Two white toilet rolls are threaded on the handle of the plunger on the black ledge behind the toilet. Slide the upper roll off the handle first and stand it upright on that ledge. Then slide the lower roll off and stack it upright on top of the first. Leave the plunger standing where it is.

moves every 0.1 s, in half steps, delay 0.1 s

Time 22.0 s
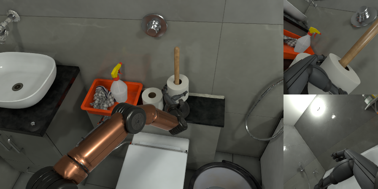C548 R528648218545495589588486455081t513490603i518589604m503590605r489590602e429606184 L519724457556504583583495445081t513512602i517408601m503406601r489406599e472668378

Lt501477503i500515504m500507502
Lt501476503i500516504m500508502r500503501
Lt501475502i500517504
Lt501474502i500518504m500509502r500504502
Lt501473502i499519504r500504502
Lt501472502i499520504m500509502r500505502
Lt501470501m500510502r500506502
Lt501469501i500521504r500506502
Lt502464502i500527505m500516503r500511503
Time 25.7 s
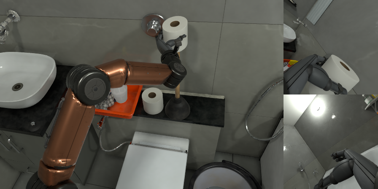C548 R528648218545495589588486455081t513490603i518589604m503590605r489590602e429606184 L516641454555499583583495445081t513508604i517414605m503413605r489413603e454611366

L478500503500496500500
L452500506502492501500
L426498511502486501500
L409504513499482502500
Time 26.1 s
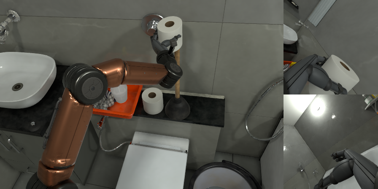C548 R528648218545495589588486455081t513490603i518589604m503590605r489590602e429606184 L509641455552499586586496448081t513508604i517414605m503413605r489413603e452609366

L405520515500480503500
L409542516500480503500e482502514
L430570519500486500500i499526502r501509502
L454590517500492500500
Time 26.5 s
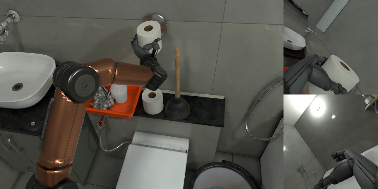C548 R528648218545495589588486455081t513490603i518589604m503590605r489590602e429606184 L489648458539500592592497461081t513508604i517414605m503413605r489413603e447607366

L479602514
L494606511
L500608510
L503608510
